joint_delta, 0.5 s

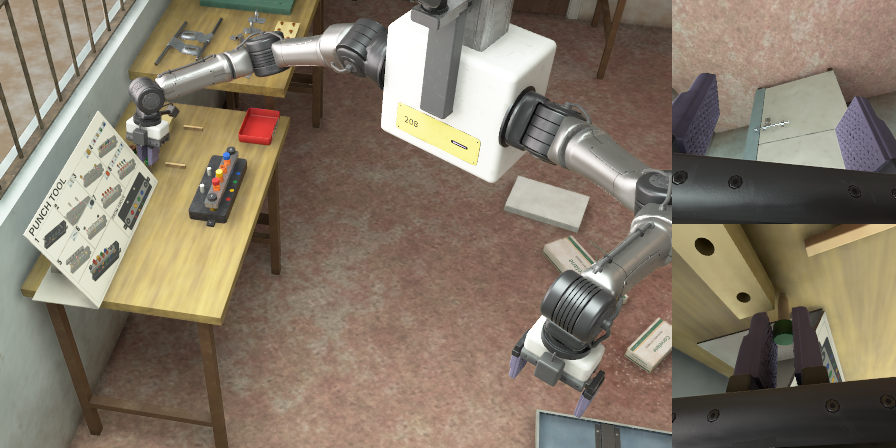R joints -23 60 26 80 71 -77 -42, 323 -699 51, 20 7 -98, -33 94 0, 16. L joints 123 53 -119 63 108 -98 6, 577 511 436, 0 0 -100, 0 100 0, 94. Torso joints 366. Base. Camera 1327 685 1428, -57 -44 -70, -62 78 2

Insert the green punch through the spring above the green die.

R439505588580509446537484 L500501500501500500500500 B500500500
